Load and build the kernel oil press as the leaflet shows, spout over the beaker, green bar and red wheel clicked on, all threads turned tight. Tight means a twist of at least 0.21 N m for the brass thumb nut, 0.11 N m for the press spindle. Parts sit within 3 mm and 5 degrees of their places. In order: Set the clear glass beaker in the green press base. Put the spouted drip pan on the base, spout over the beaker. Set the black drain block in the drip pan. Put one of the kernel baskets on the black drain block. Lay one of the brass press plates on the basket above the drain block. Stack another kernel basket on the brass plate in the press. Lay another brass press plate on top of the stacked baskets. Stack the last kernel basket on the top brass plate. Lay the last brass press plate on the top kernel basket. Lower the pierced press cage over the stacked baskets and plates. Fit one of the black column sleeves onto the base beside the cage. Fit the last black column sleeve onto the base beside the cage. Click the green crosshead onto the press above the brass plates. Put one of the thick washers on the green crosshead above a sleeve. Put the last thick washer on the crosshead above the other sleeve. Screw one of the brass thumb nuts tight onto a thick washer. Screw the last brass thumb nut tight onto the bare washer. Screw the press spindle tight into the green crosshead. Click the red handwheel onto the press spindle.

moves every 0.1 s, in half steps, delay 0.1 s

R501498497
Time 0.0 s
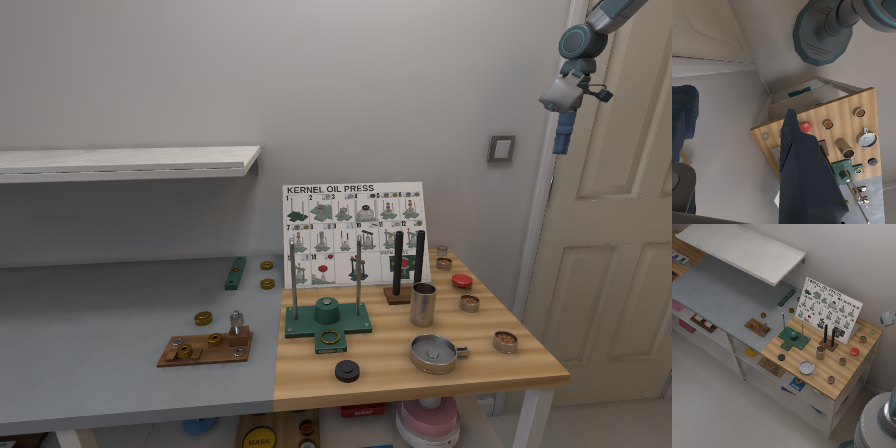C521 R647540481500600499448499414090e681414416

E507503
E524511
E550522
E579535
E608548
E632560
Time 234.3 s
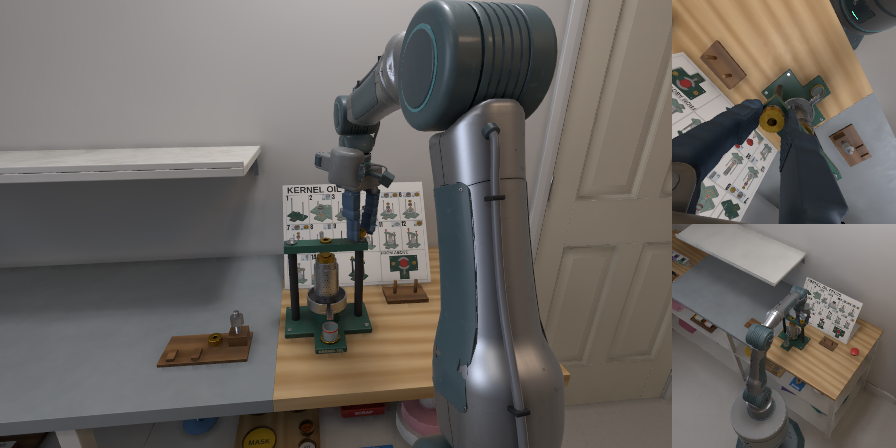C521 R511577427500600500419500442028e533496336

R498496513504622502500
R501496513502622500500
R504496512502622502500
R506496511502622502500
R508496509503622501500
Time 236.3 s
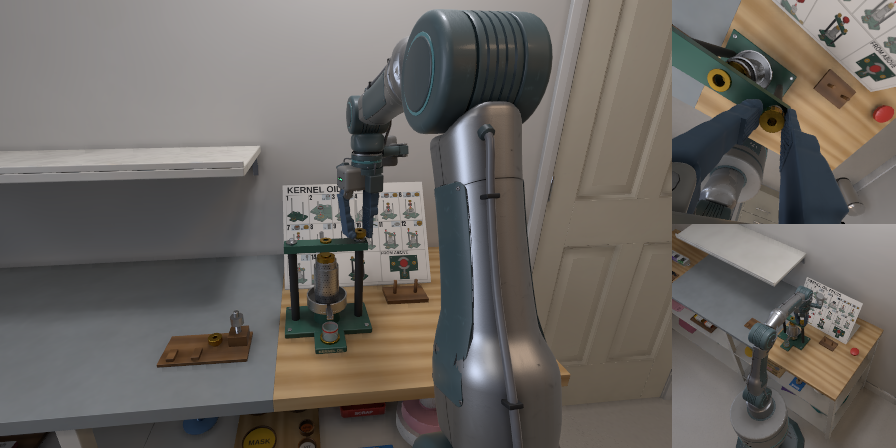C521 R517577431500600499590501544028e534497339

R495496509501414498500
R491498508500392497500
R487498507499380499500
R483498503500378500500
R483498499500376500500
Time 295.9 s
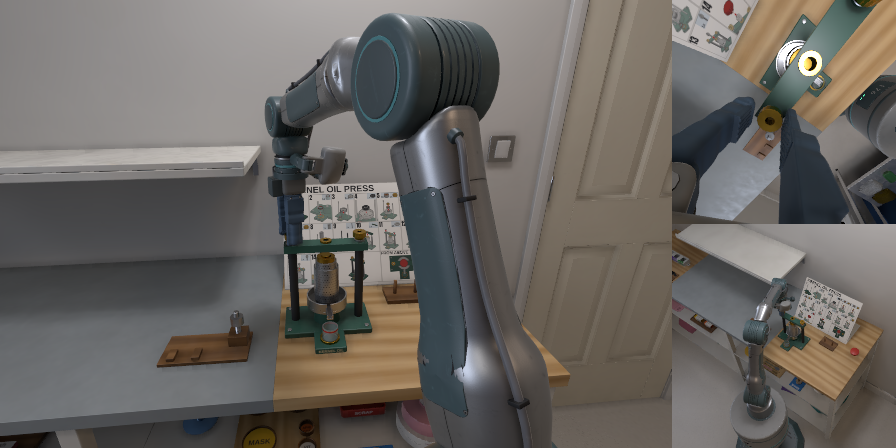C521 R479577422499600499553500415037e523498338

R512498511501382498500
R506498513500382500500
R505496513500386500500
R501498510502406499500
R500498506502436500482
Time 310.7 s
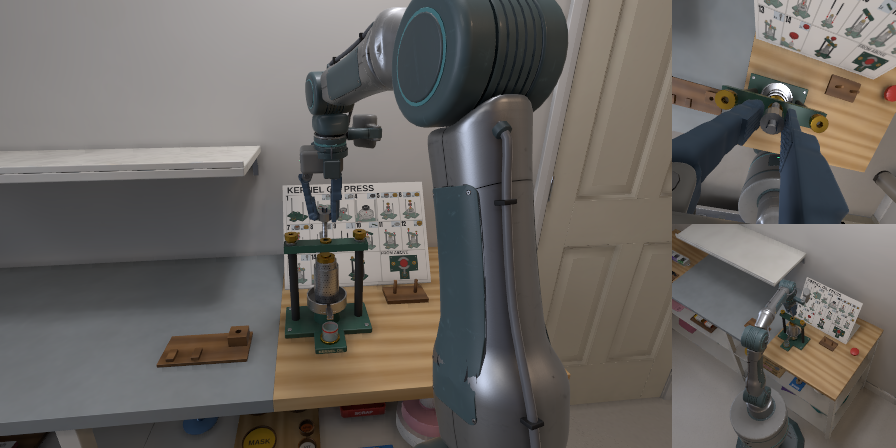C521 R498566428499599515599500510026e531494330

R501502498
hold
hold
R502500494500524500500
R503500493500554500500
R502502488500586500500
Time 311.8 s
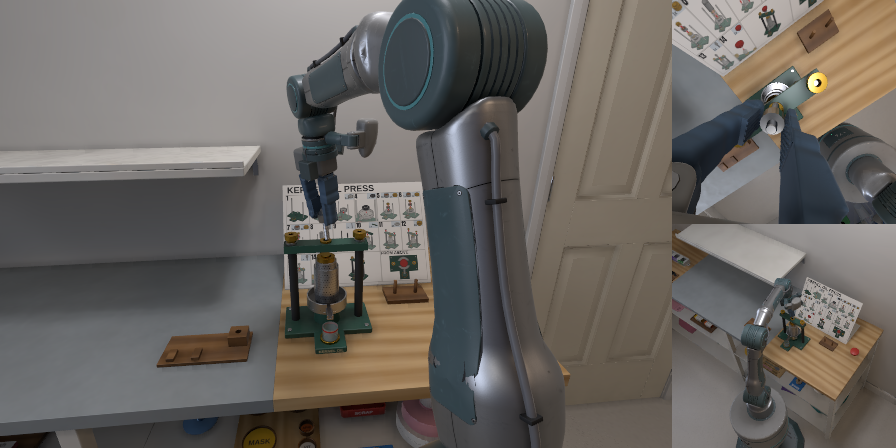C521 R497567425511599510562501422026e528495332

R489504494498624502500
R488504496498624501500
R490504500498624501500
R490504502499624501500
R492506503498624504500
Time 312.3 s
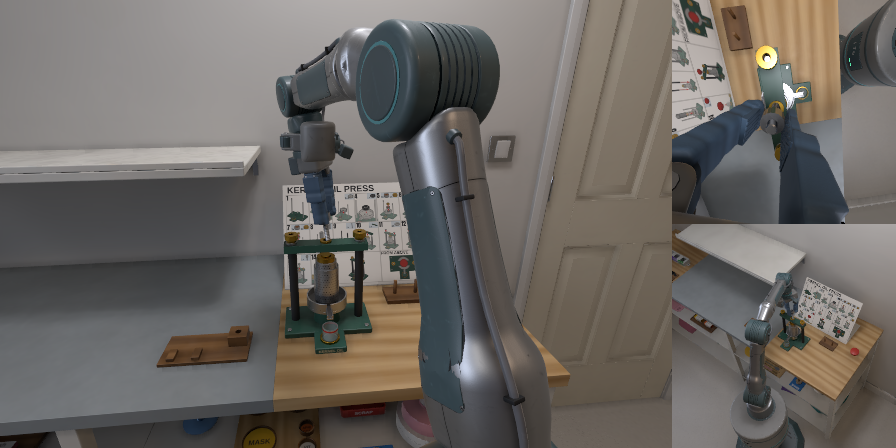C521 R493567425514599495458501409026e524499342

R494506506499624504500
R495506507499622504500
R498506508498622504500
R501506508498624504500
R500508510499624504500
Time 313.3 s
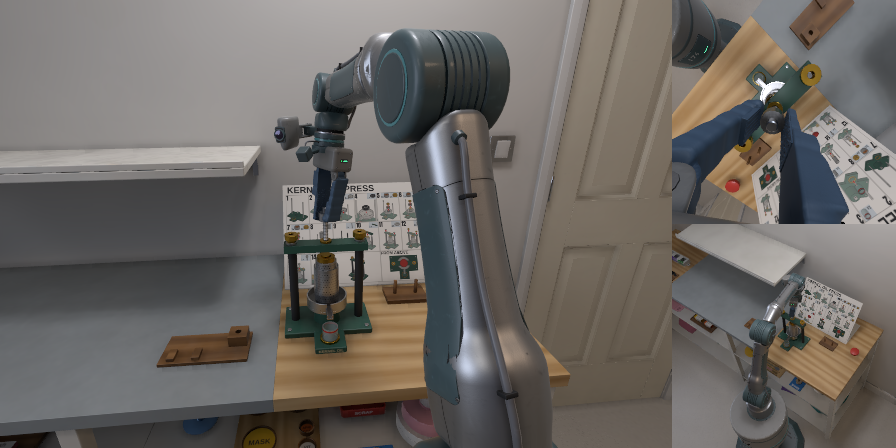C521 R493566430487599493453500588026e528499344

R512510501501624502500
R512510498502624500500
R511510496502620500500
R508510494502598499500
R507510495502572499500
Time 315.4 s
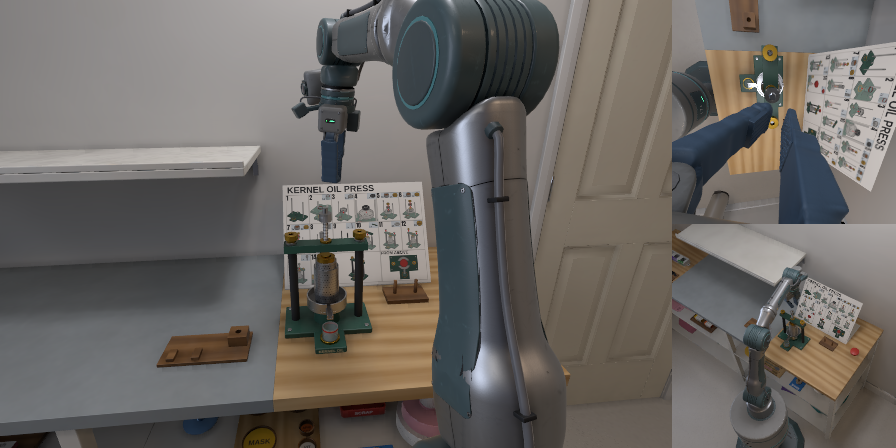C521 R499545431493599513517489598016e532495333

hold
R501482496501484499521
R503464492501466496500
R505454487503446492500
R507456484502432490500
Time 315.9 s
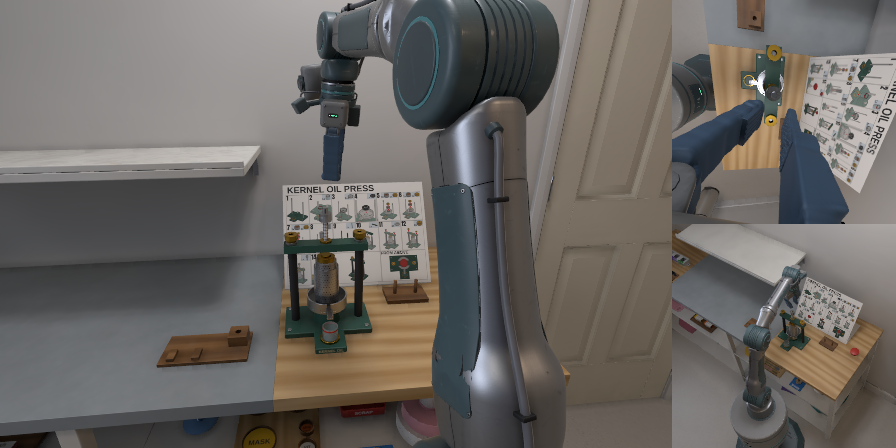C521 R499542430492599512505488599037e532495333

R509460478501422489500
R509464474502420489500
R511470471503420489500
R511476468502420490500
R513482467503418490500
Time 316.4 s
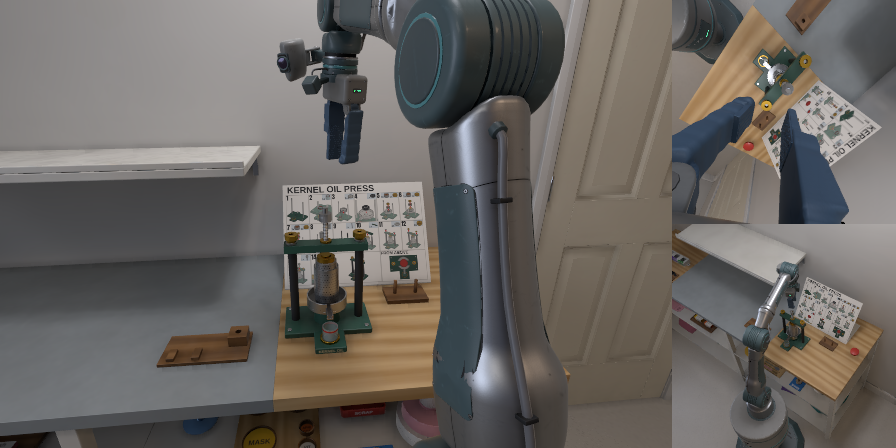C521 R501532425494599511441488580037e532495331

R513486467502418491500
R514490467502420489500
R512494466501420490500
R511500468502418492500
R511506468500418492500
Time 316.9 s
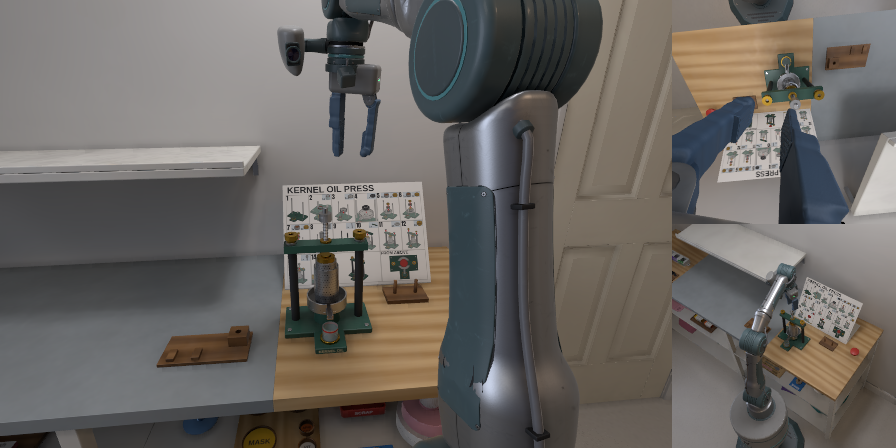C521 R504529417495599509402493519037e534493324

R510514471501420490500
R508518475500420490500
R507522479501420492500
R504524484499418493500
R504526489499418493500
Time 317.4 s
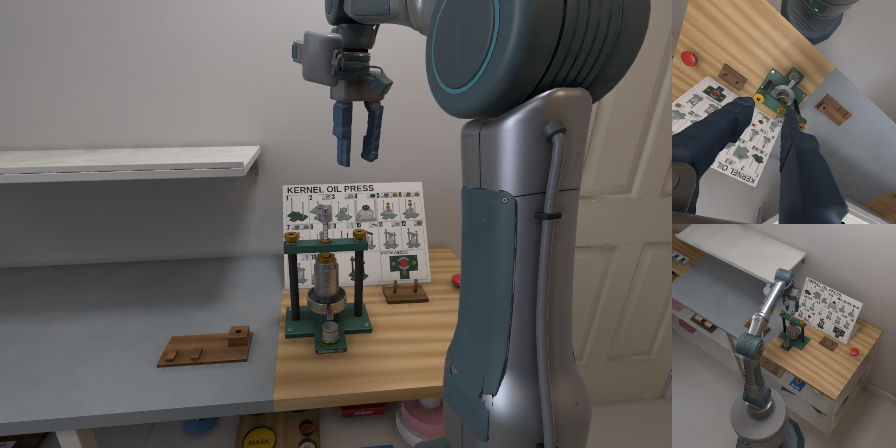C521 R506533411496600507414500448037e536492318

R503528492500420493500
R501528496501420493500
R499528499502418493500
R498528504500418493500
R496528509499420494500
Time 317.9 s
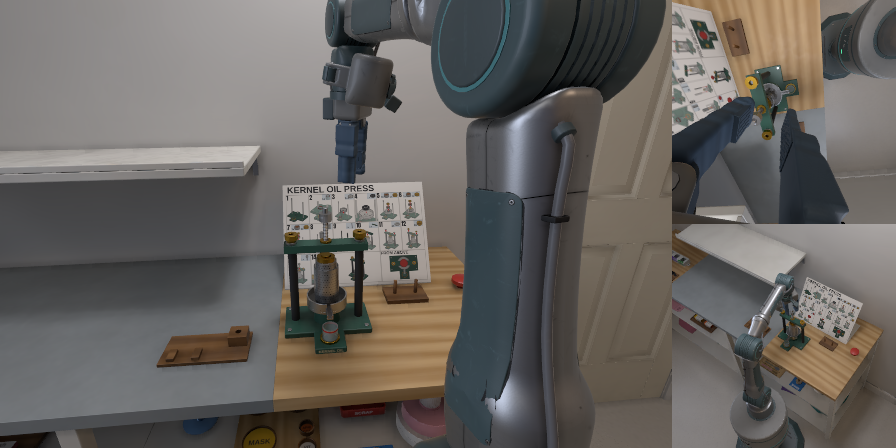C521 R506541409497600505472504404037e537492317

R494526513500420496500
R493524514501418496500
R493520517500418496500
R491520521500418496500
R490520524501420496500
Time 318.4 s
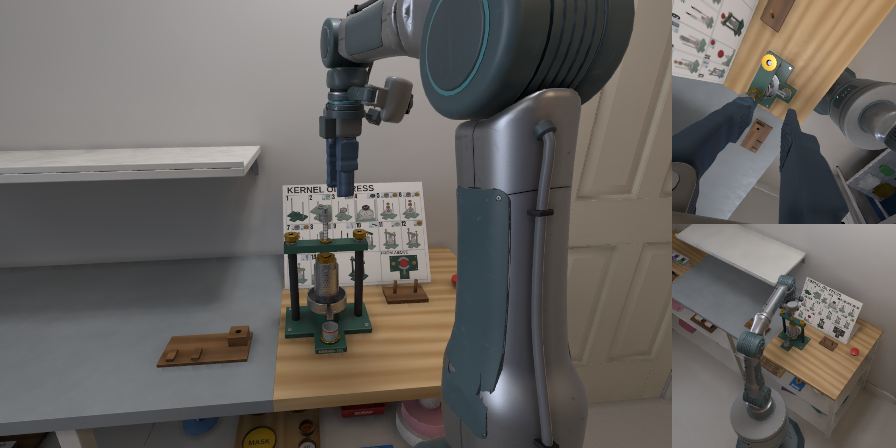C521 R504548413498600503544503410037e535493321

R490518524500420496500
R489516528499418497500
R488516533500418497500
R487516534501422497500
R486516533499426498500
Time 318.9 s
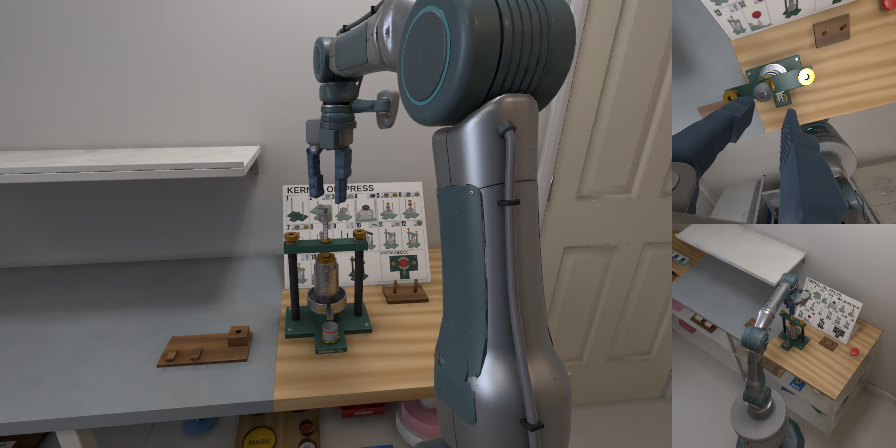C521 R501554421499600501593501463037e532494330

R489512530500440500500
R492508523500456500500
R496502510500476500500
R500500502
hold
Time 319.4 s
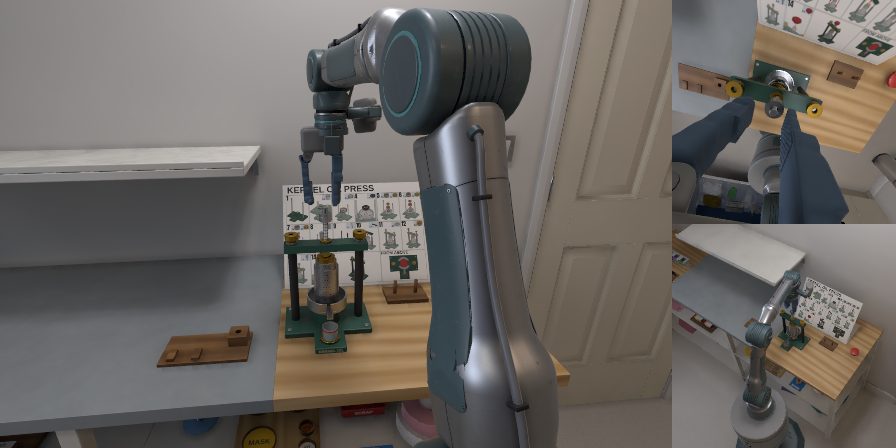C521 R498557428500600499599500510037e529497338

hold
hold
hold
R502508498
R502522498
R502536500
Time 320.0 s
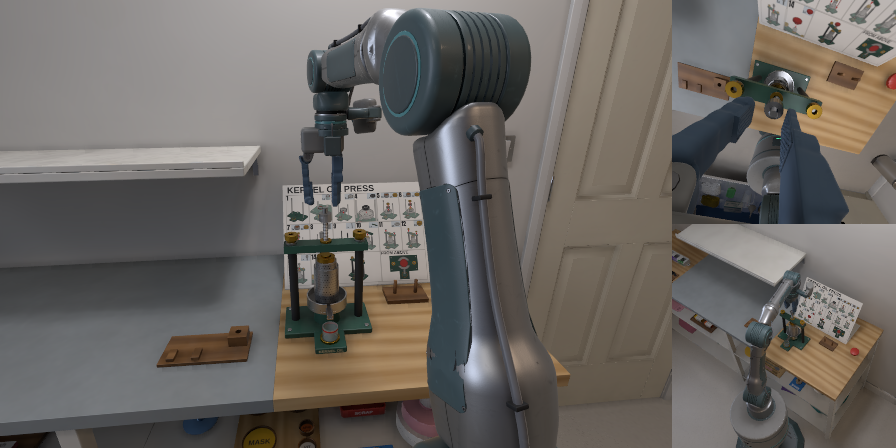C521 R499558428500600500599500510037e529497338

R502544498
R500534498
R498518498
hold
R498500498502500500480
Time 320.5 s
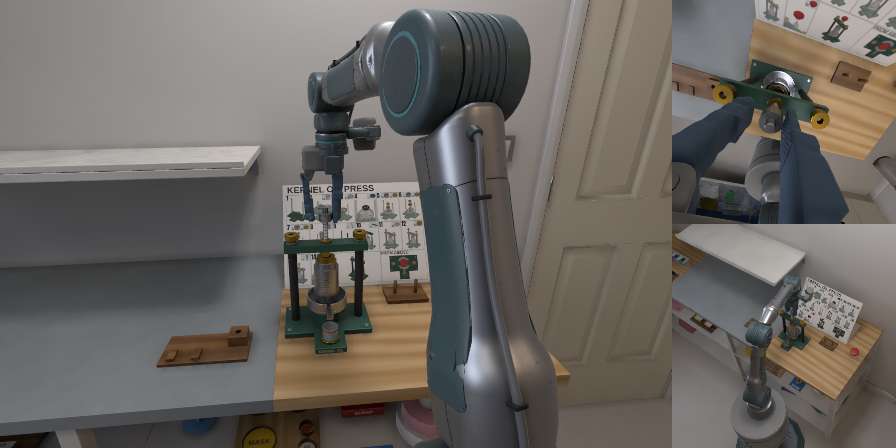C521 R498567428500600500599500510037e529497338

hold
hold
hold
hold
hold
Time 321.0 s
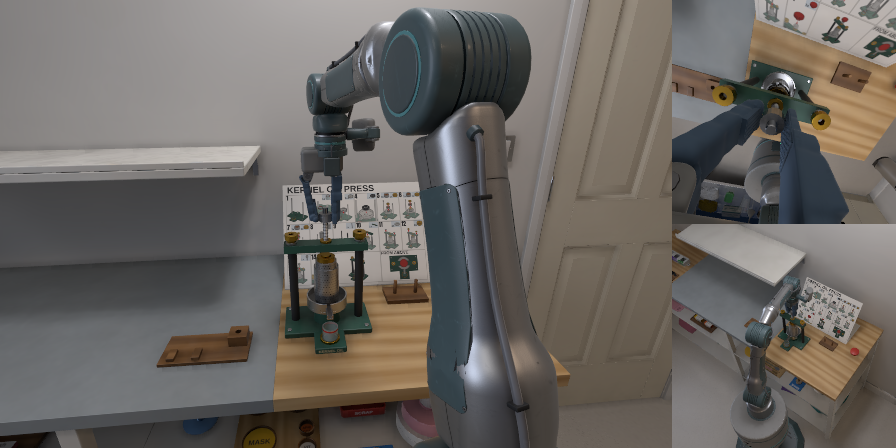C521 R498567428500600500599500510026e529497338

R501498494500524502500
R499498492500554502500
R499498488500586502500
R495498486500608502500
R493498485500620502500
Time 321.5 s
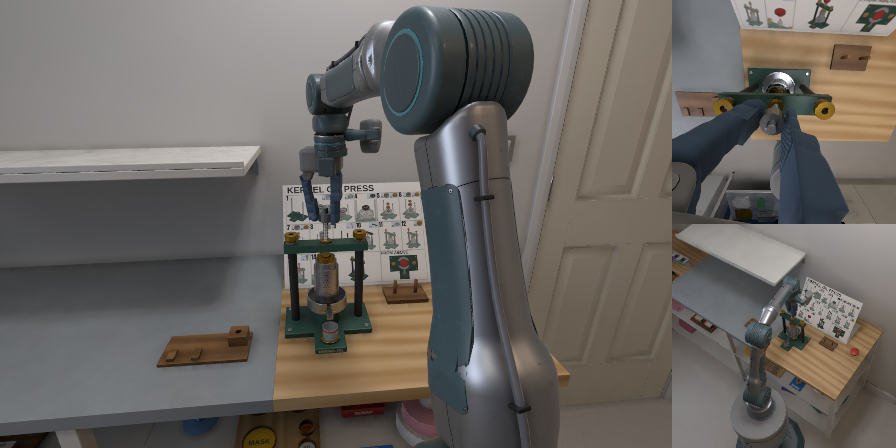C521 R498567427500600500597500475026e529497337

R490498487501622502500
R486498488501624502500
R484498492502624504500
R482498496503622504500
R482498498502622502500
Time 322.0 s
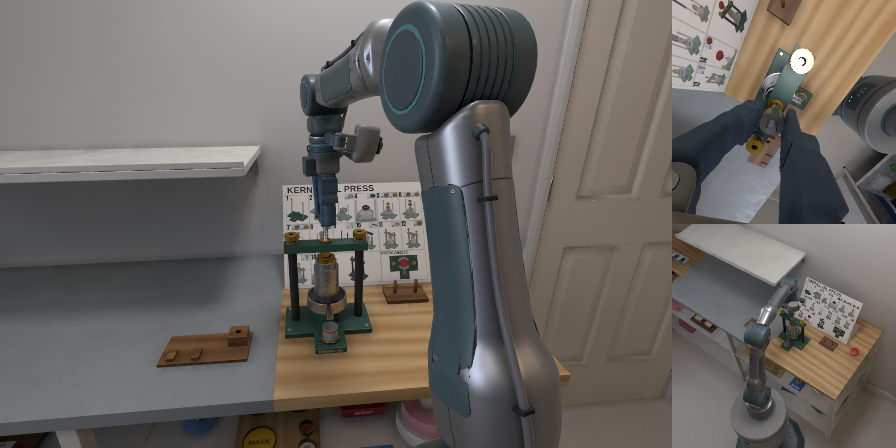C521 R496567424501600500521499402026e529496335

R482498502502622502500
R483498506503622503500
R485498510504622503500
R487498513504624502500
R492498514503624502500
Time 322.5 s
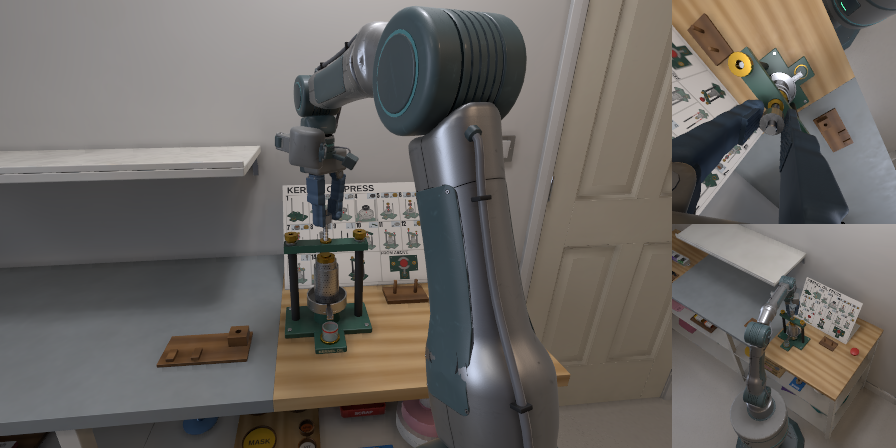C521 R492568425500600499422500437026e527497337

R495498515504622502500
R499498516504622501500
R502498516504622500500
R506498515502622501500
R509498513503624501500
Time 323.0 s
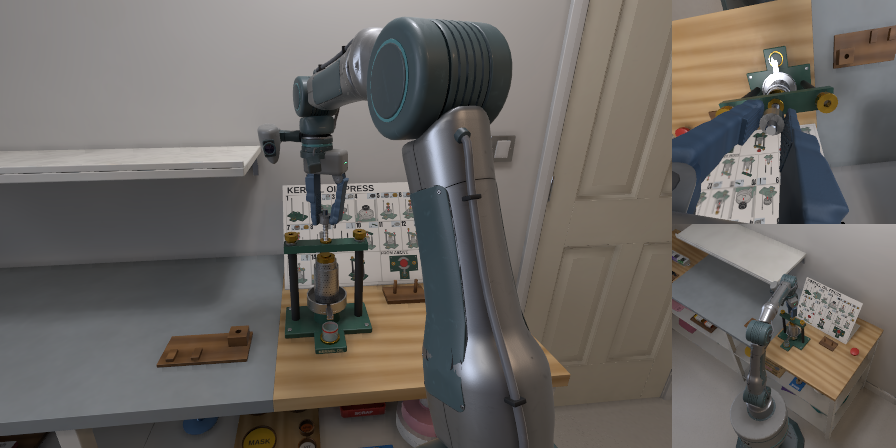C521 R492568429500600499409501542026e526498341

R512498511503624500500
R514498508503622500500
R514498504504622500500
R516498501504624499500
R516498498502624500500
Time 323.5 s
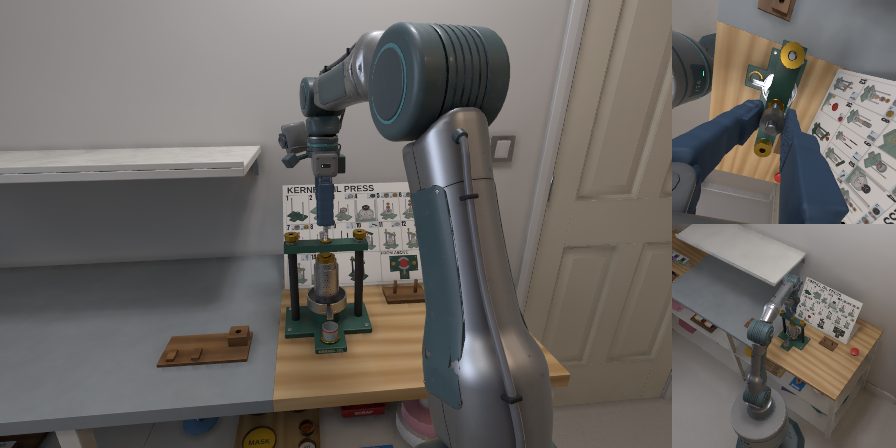C521 R494568431500600499497501600026e527499342

R515498494502620500500
R510498493504598498500
R508498494502572499500
R504498496501540499500
hold
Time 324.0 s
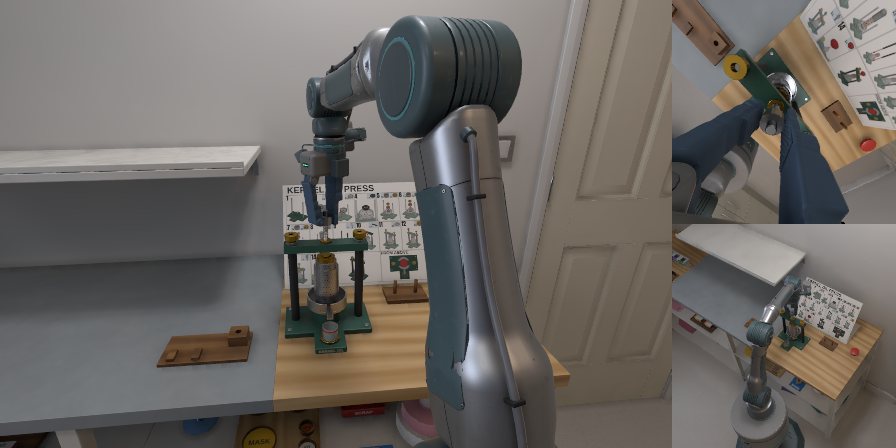C521 R497569430499600499579501561026e528498340

hold
hold
R501498503501476498510
R498498506501446498509
R494498508501414498500
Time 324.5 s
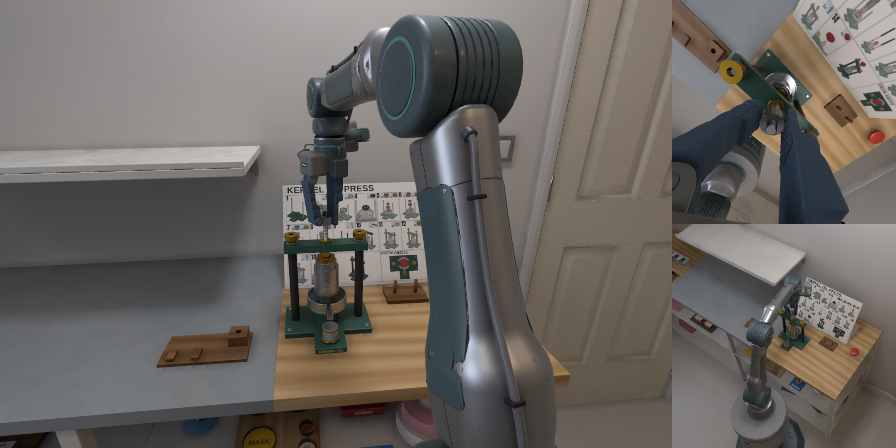C521 R497569430499600499580501561026e528498340

R490498507501390499500
R488496504502380499500
R485496500500378500500
R485498496500378500500
R484498493500378500500
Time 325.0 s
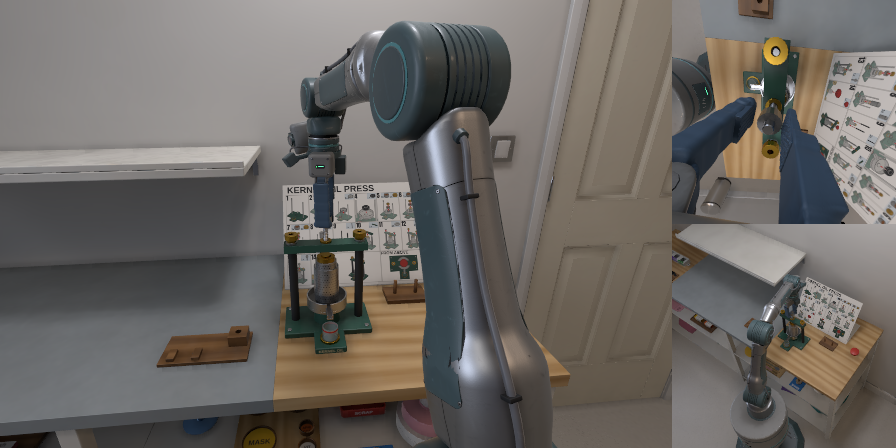C521 R494569432500600500498500600035e527499342

R488496490500378500500
R489498487498378499500
R493498483498378499500
R495498481500376500500
R499496480500376500500
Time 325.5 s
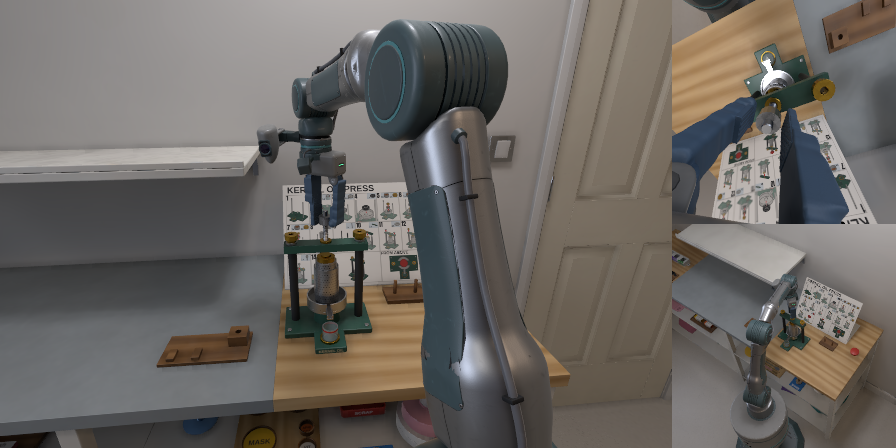C521 R491569429500600500410500543035e526498341

R502498481498378498500
R506498484498378498500
R509498484498378498500
R513496484498378499500
R515496489498378499500
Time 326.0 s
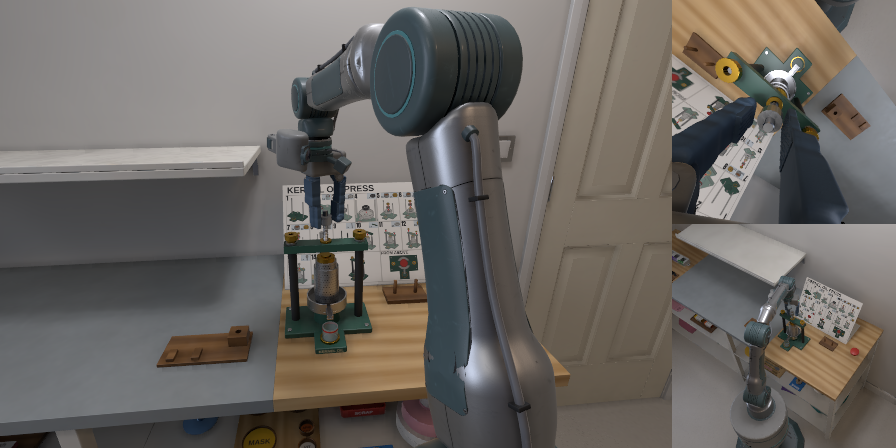C521 R491569425500600500422500438035e527497337

R517498493500378500500
R518498495501378497500
R518498497501378498500
R518498501500378498500
R517498505500378498500
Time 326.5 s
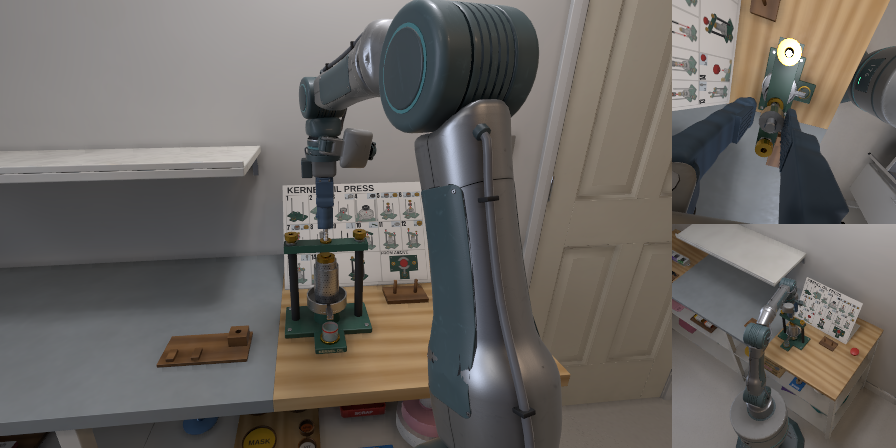C521 R495569424500600500520500402035e529496335

R513498510501378498500
R509496511501378498500
R508496512500382500500
R504498512500402500500
R500498508500432500482
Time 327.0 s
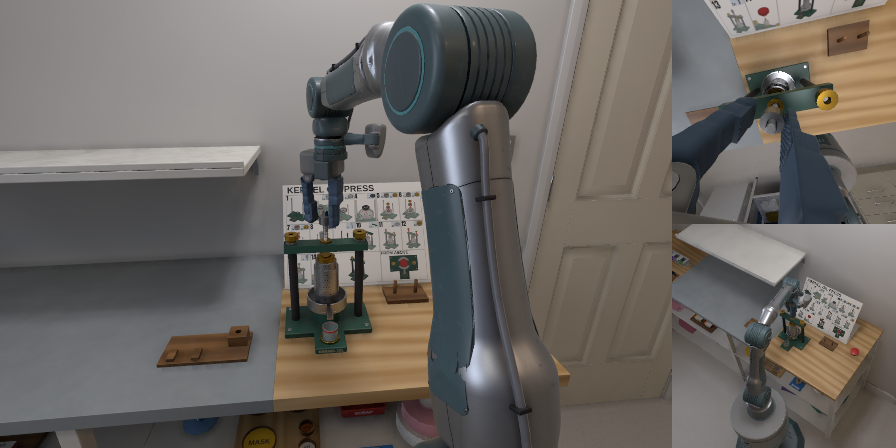C521 R498569426500600500596500473035e529497337

R500498500502486500500
R498498492502538500500
R496498486502582500500
R494498484500608502500
R492498484500622502500
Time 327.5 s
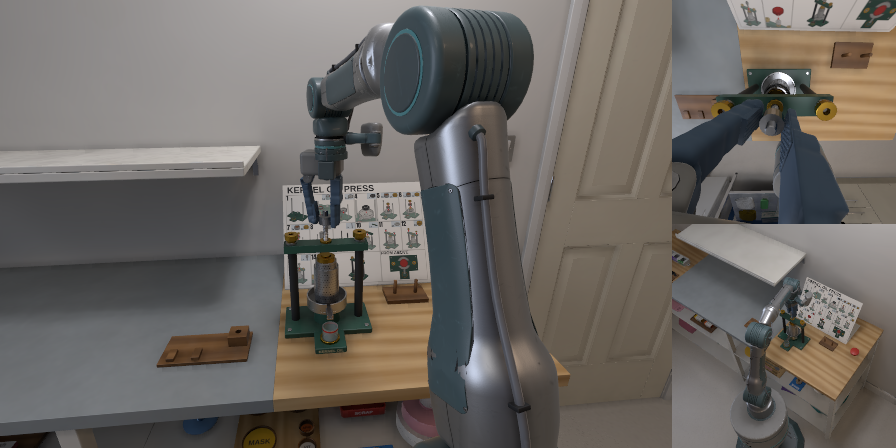C521 R498569427500600500596500473027e529497337

R488498486501624502500
R485498489501624502500
R483498492500624503500
R482498496501624503500
R480498500502624502500
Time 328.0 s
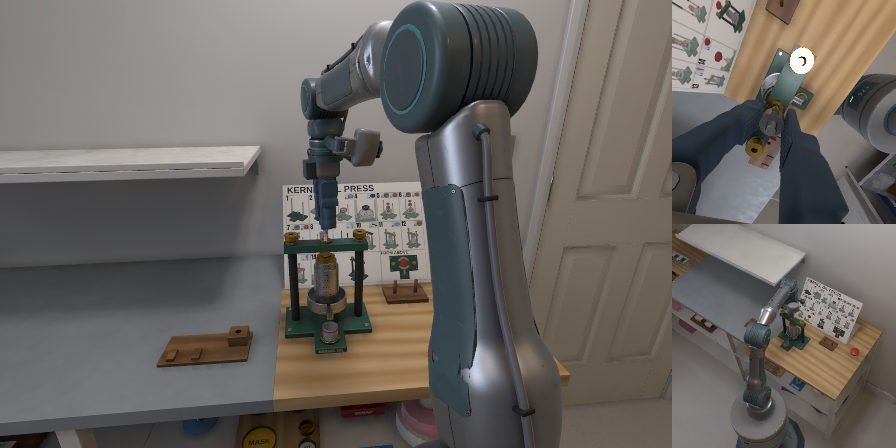C521 R496569424501600500520499402026e529496336

R482498503502624504500
R483498506503624503500
R485498510504624503500
R488498513504622502500
R491498516504622501500
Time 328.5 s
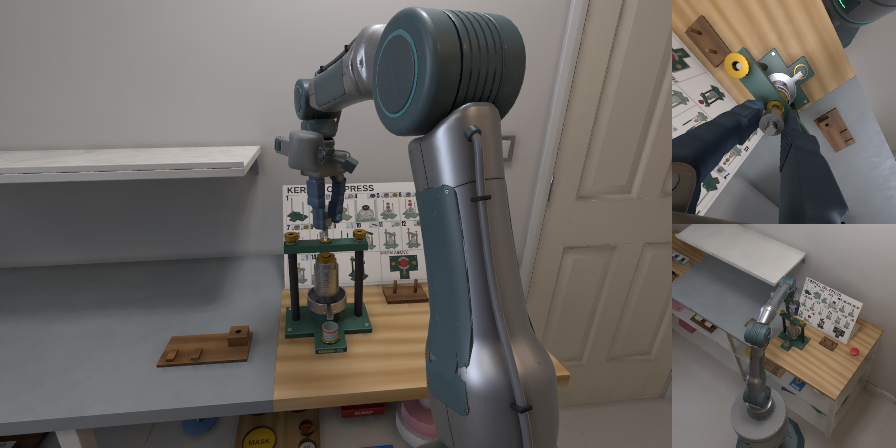C521 R492569425500600499421500439027e527497338

R495498517504624502500
R499498518504624501500
R503498518504624500500
R506498515504624501500
R509498513503624501500
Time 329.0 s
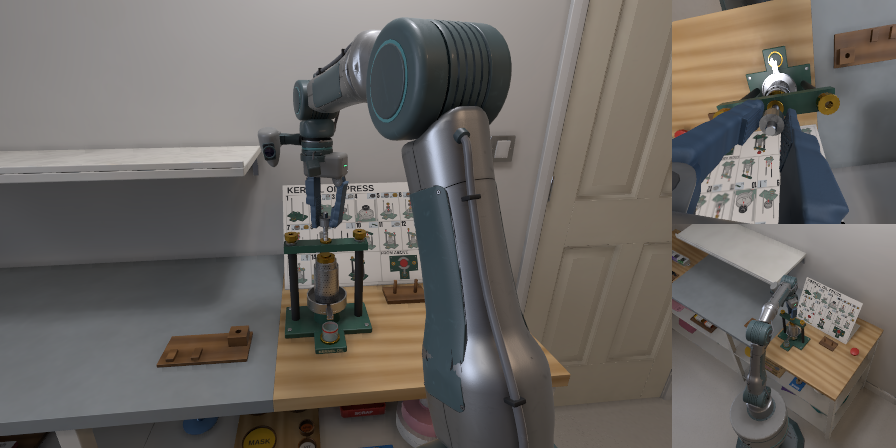C521 R492570428500600499410501543027e526498341

R512498511503624500500
R514498508503624500500
R515498505503624499500
R516498501504624499500
R516498496504624500500
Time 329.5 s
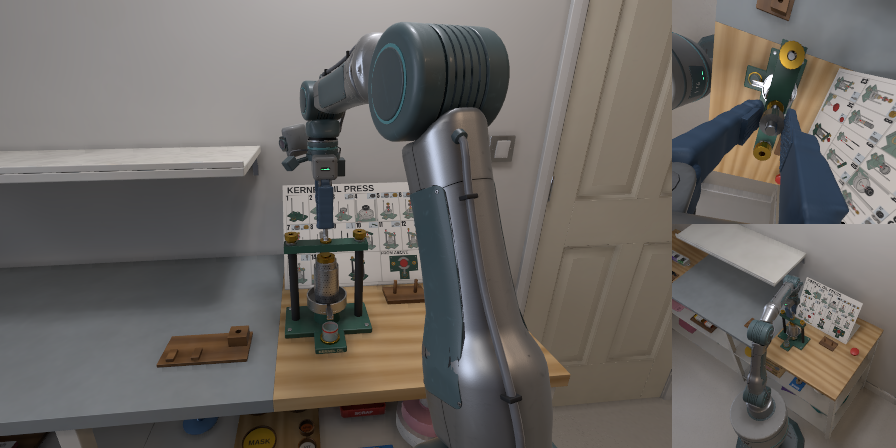C521 R494570431499600499498501600026e527499342

R515498494502620500500
R512498492502598499500
R509498492502572499500
R505498494501538499500
R502498497501514498500
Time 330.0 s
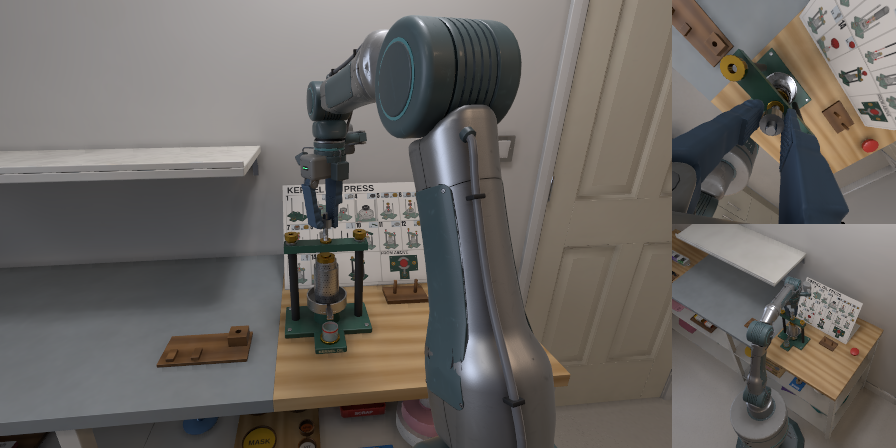C521 R497570430499600499580501561026e528498340

hold
hold
R502496501501474498510
R500498504501446498508
R495498507501414498500
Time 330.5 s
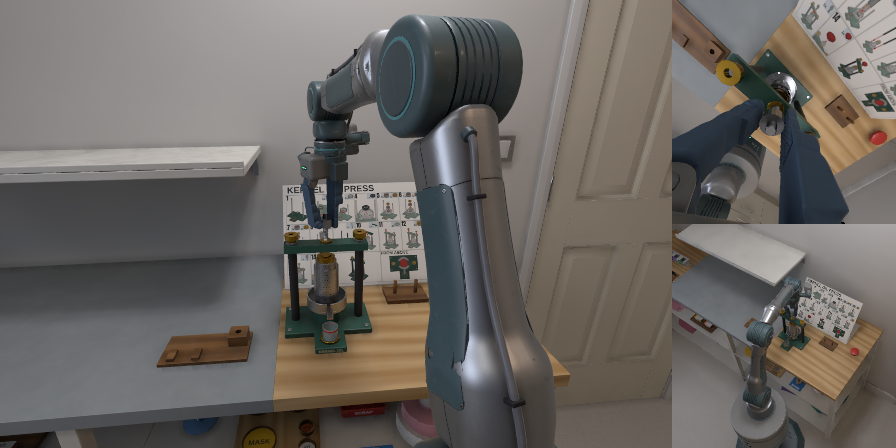C521 R497570430499600499580501560026e528498340

R492498509501392499500
R486496505502380499500
R485496500502378499500
R485496497500376500500
R484498493500376500500
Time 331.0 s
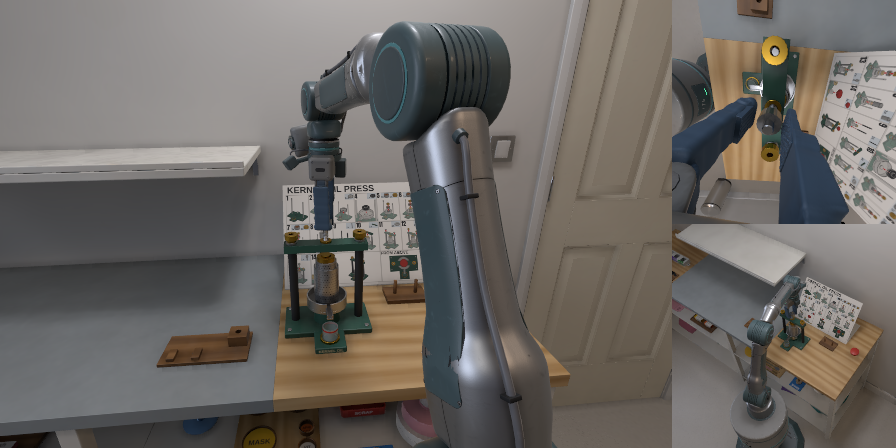C521 R494570432500600500498500600035e527499342

R486498490500378500500
R489498487498378499500
R492498485498378499500
R495498484499378498500
R499496480500378500500
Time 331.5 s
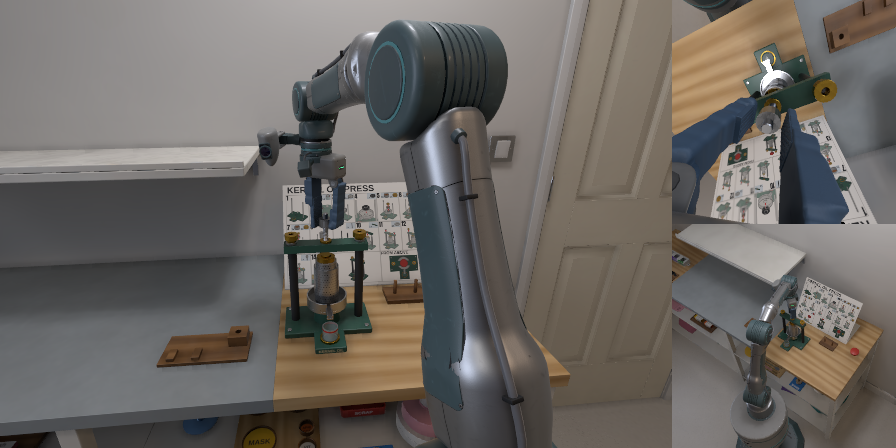C521 R491570429500600500410500543035e526498341

R503496481500378500500
R506498482498378500500
R509498484498378498500
R513498486499378497500
R515498486500378497500
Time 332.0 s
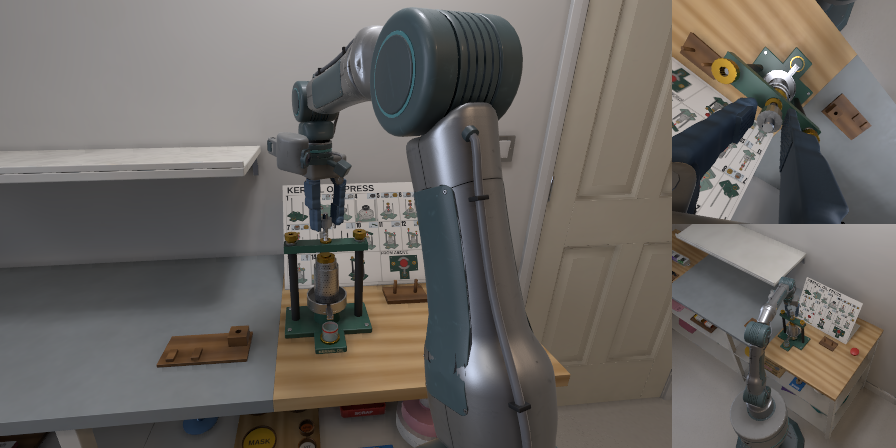C521 R491570425500600500421500438035e527497337

R518498490499378499500
R518496495499376498500
R518496499499376498500
R518498503500378498500
R517498505500378498500
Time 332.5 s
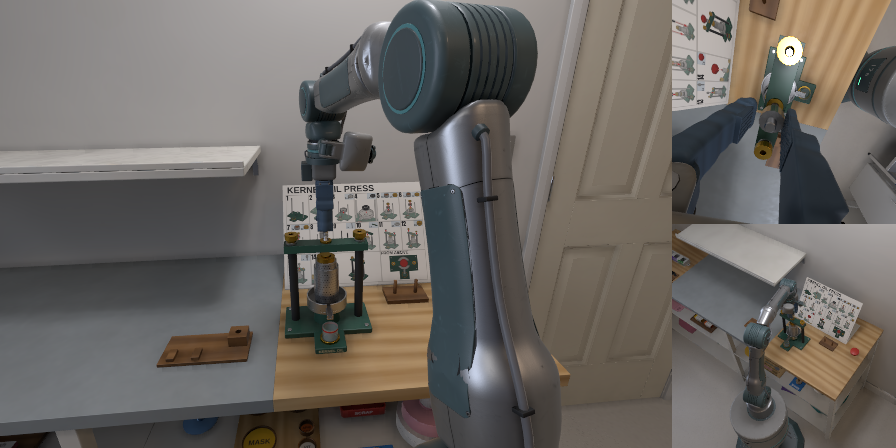C521 R495570424500600500520500402035e529496335

R514498508500378500500
R510498510500378500500
R507498512502382499500
R504498512502402499500
R500498508502432499482
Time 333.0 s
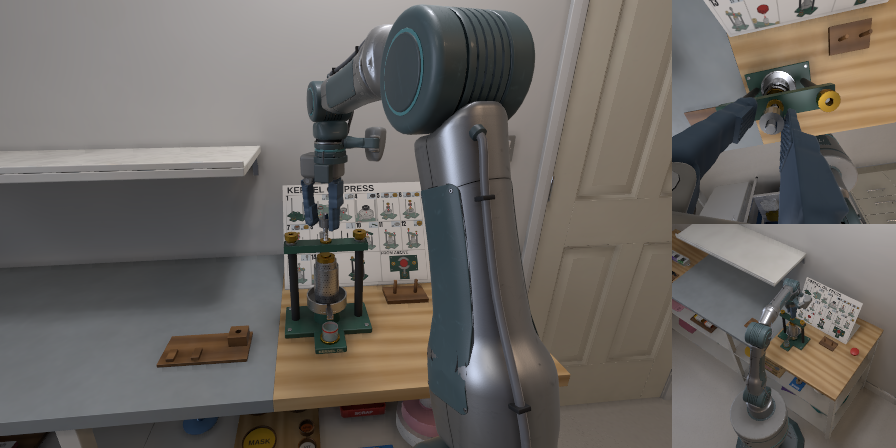C521 R498570426500600499596500473035e529497337

R500498502502486500500
R498498494502538500500
R496498488500582502500
R495498484500608502500
R492498485500622502500
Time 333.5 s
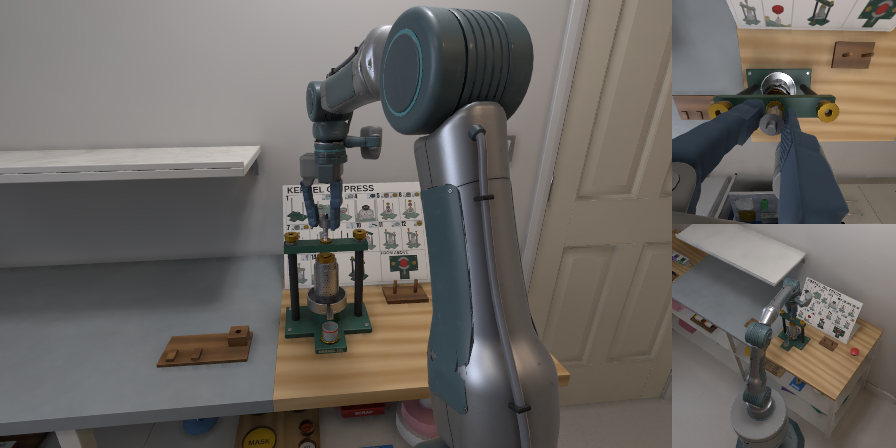C521 R498570427500600500596500473026e529497337

R488498486501626502500
R485498489501624502500
R483498492500624503500
R482498496501624503500
R482498499502624502500
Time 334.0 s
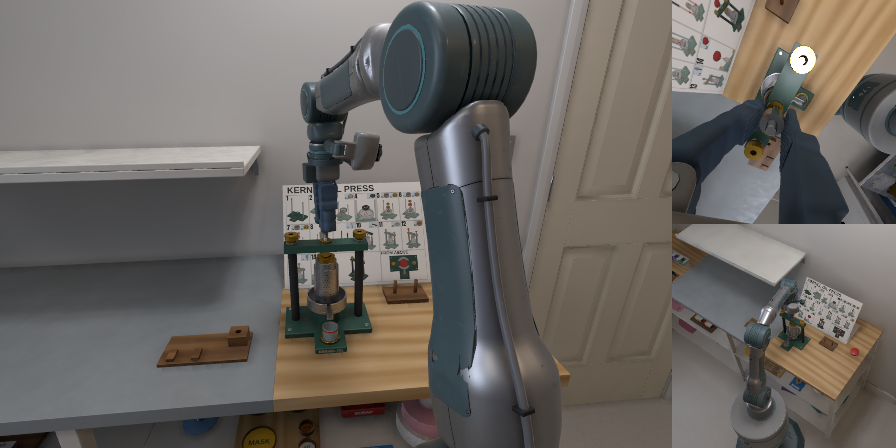C521 R496571424501600500520499402026e529496336

R482498503502624504500
R483498506503622503500
R485498510504622503500
R488498513504624502500
R491498516504624501500
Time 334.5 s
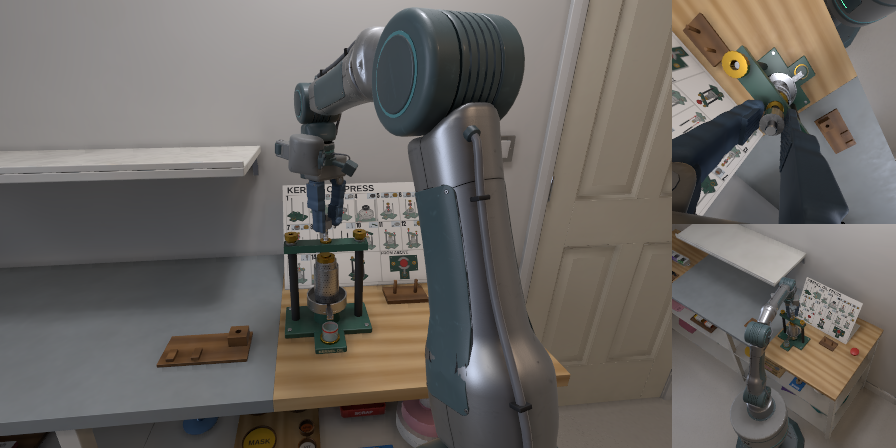C521 R492571425500600499421500438026e527497338

R494498515504624502500
R497498516504624501500
R501498516504624500500
R506498515504624501500
R509498513503624501500
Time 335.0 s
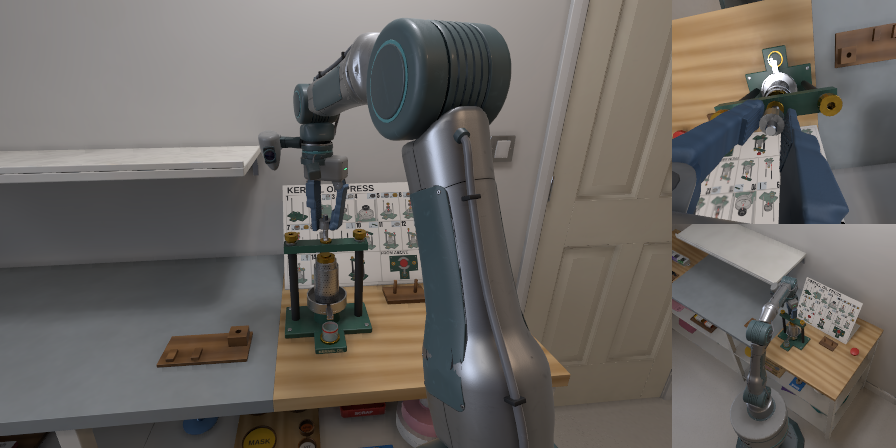C521 R492571429500600499410501543026e526499341

R511498509503624500500
R512498507503624500500
R514498504504624500500
R514498501504624499500
R514498498502624500500
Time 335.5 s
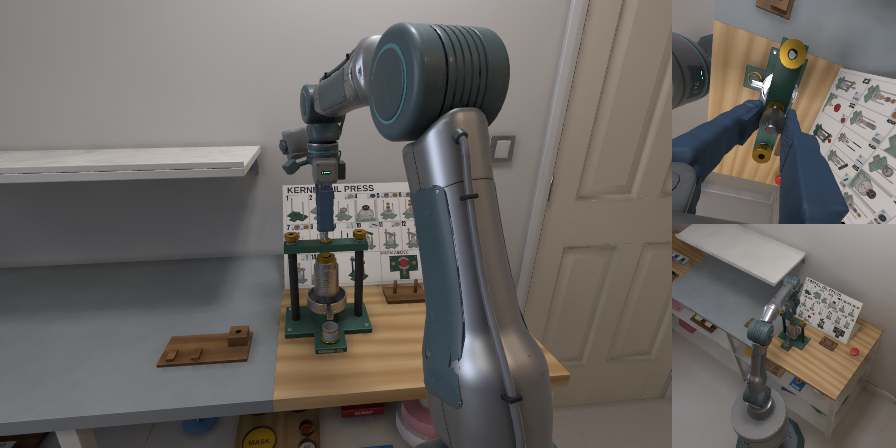C521 R495572431500600499498501600026e527499342

R513498495504620499500
R510496493504600498500
R508496494502574499500
R504496496501540499500
R501496498503516500500
